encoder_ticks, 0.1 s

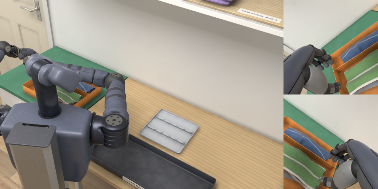R joints 86 -5 -83 86 38 -105 105, 560 115 186, 21 6 -98, 91 -38 17, 44, tips 15 18 125, 21 77 126, 4 77 126, -13 76 121, -28 80 110. L joints 68 54 -52 78 84 -58 -14, 675 323 186, 18 -11 -98, -85 49 -21, 46, tips 15 -17 124, 21 -77 126, 4 -78 125, -12 -77 122, -28 -81 110. Torso joints 620. Camera -751 -356 1183, 78 3 -62, 8 -100 5
3025,1997,1105,3023,2476,854,3241,44,15,18,125,21,77,126,4,77,126,-13,76,121,-28,80,110,2819,2658,1459,2939,2999,1385,1892,46,15,-17,124,21,-77,126,4,-78,125,-12,-77,122,-28,-81,110,620

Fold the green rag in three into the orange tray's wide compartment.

3065,1997,1094,3029,2520,854,3257,86,15,-6,125,21,103,125,4,98,127,-13,101,121,-28,101,104,2835,2666,1464,2946,3004,1365,1897,87,16,7,124,21,-100,126,4,-100,126,-12,-100,123,-27,-99,105,617
